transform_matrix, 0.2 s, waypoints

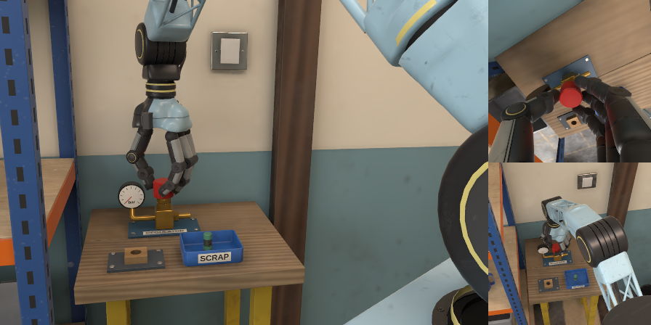R 800 -121 109, 0 0 -100, -85 -52 0, 36, tips 0 -29 175, 30 17 178, 0 30 180, -30 17 178. Camera -7 375 398, 72 -65 -25, -66 -75 3
matrix: 0.522 -0.853 -0.004 0.800 -0.853 -0.522 0.003 -0.121 -0.005 0.002 -1.000 0.109; gripper: 0.036; thumb: 0.000 -0.029 0.175; index: 0.030 0.017 0.178; middle: 0.000 0.030 0.180; ring: -0.030 0.017 0.178

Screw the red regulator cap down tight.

matrix: 0.129 -0.992 -0.002 0.801 -0.992 -0.129 0.003 -0.122 -0.004 0.002 -1.000 0.109; gripper: 0.021; thumb: 0.000 -0.017 0.171; middle: 0.000 0.018 0.177
